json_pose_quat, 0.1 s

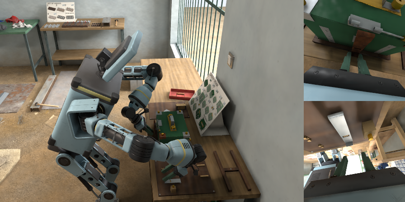R 433 -374 67, -75 -4 -66, 6 -100 -1, 42. L 367 11 41, 65 4 -76, 8 -100 2, 21. Base. Camera 352 -1317 1089, 1 85 -52, 100 -2 0
{"right": {"position": [0.433, -0.374, 0.067], "rotation": [0.009, 0.912, 0.029, -0.410], "gripper": 0.042}, "left": {"position": [0.367, 0.011, 0.041], "rotation": [0.006, -0.936, -0.041, -0.349], "gripper": 0.021}, "base": [0.000, 0.000, 0.000]}

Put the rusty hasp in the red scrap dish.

{"right": {"position": [0.433, -0.373, 0.066]}, "left": {"position": [0.358, 0.019, 0.070], "rotation": [-0.007, -0.950, -0.117, -0.288], "gripper": 0.000}}
